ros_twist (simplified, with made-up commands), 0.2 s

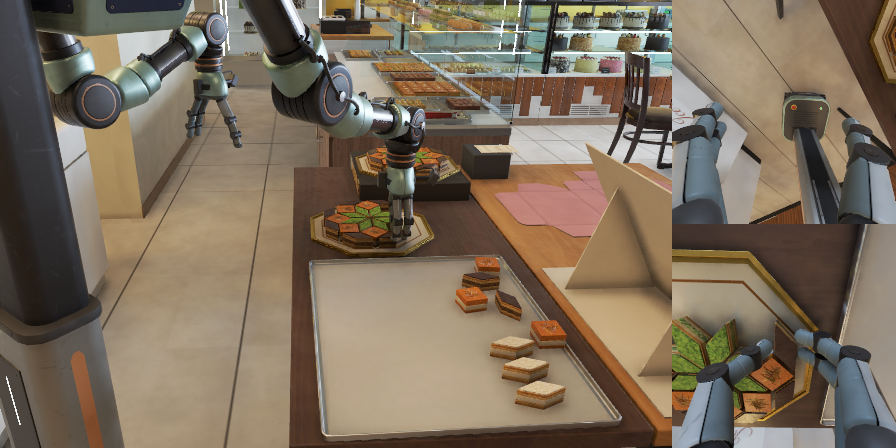R 558 -208 41, 0 0 -100, -71 -71 0, 26, tips 0 -22 145, 12 20 146, -12 23 147. L 437 219 202, 0 0 -100, 0 -100 0, 126, tips 0 75 145, 12 -74 147, -12 -74 147. Base. Camera -404 -768 546, 73 55 -41, 60 -80 1

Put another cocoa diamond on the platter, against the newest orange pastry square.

right_twist: {linear: {x: -0.016, y: -0.025, z: 0.096}, angular: {x: 0.00, y: 0.00, z: 0.00}}
right_gripper: {position: 0.043}
right_thumb: {thumb_x: 0.000, thumb_y: -0.052, thumb_z: 0.000}
right_index: {index_x: 0.000, index_y: 0.047, index_z: 0.000}
right_middle: {middle_x: 0.000, middle_y: 0.045, middle_z: 0.000}
left_twist: {linear: {x: 0.000, y: 0.000, z: 0.000}, angular: {x: 0.00, y: 0.00, z: 0.00}}
left_gripper: {position: 0.126}
left_thumb: {thumb_x: 0.000, thumb_y: 0.000, thumb_z: 0.000}
left_index: {index_x: 0.000, index_y: 0.000, index_z: 0.000}
left_middle: {middle_x: 0.000, middle_y: 0.000, middle_z: 0.000}
cmd_vel: {linear: {x: 0.000, y: 0.000}, angular: {z: 0.00}}
